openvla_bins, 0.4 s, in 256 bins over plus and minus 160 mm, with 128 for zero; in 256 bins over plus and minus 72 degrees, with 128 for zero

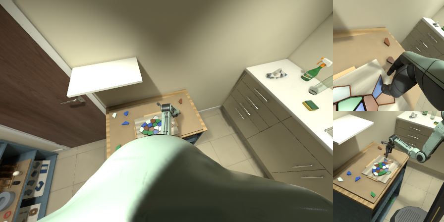R 36 49 1024, -19 58 79, 73 -45 51, 21, tips 19 29 149, 20 84 150, 8 53 85, -13 48 79. Base. Camera 986, 0 -53 -85

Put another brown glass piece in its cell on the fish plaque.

160 103 144 138 107 95 45 128 128 128 128 128 128 128 128 130 128 128 128 128 128 128
